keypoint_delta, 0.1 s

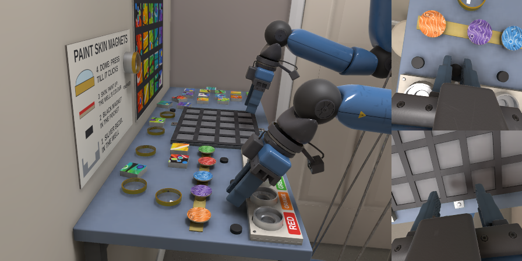R 182 290 967, -25 97 2, 9 0 100, 58. L 89 334 530, -53 85 5, 9 0 100, 19. Base. Camera 362, 1 36 93, 100 -4 0

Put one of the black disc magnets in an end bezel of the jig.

R500500500 L512476488500501493502500505 B500500500
